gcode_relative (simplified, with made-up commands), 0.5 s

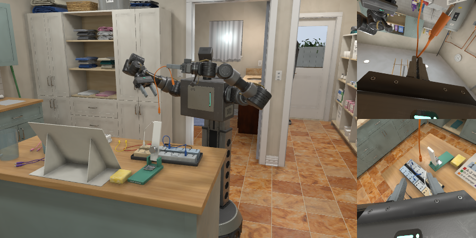R 579 -61 356, 18 72 -67, 97 -24 0, 54. L 620 110 526, 48 -87 8, 88 48 0, 3. Base. Camera 1796 1044 631, -78 -58 -25, -60 80 0

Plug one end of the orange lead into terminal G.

T2 G91 G1 X-19.4 Y-32.2 Z0.9 A-2.1 B-1.3 C-16.9 S3.6
